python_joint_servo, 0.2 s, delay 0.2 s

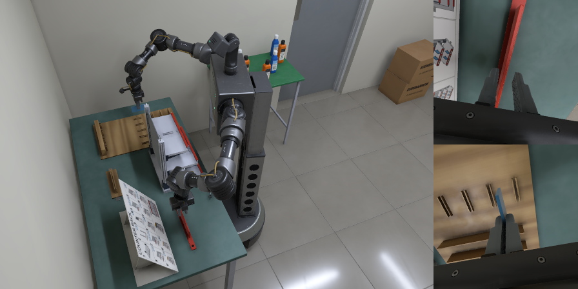R joints 98 33 -123 85 -61 8 -53, 574 -317 980, 1 0 -100, 26 -96 0, 3. L joints 96 78 -124 121 -65 -12 -125, 333 486 952, 0 0 -100, -96 -27 0, 22. Torso joints 858. Base. Camera 320 1462 2428, -10 -69 -72, -99 12 3
right.servo_j([1.702, 0.576, -2.147, 1.488, -1.069, 0.143, -0.917])
right.gripper.move(0.003)
left.servo_j([1.679, 1.362, -2.157, 2.104, -1.141, -0.214, -2.182])
left.gripper.move(0.022)
torso.move(0.858)
base.move(0.000, 0.000, 0.000)

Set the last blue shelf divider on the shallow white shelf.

right.servo_j([1.842, 0.581, -2.064, 1.805, -1.180, 0.142, -0.632])
right.gripper.move(0.000)
left.servo_j([1.668, 1.359, -2.161, 2.097, -1.127, -0.220, -2.188])
torso.move(0.862)
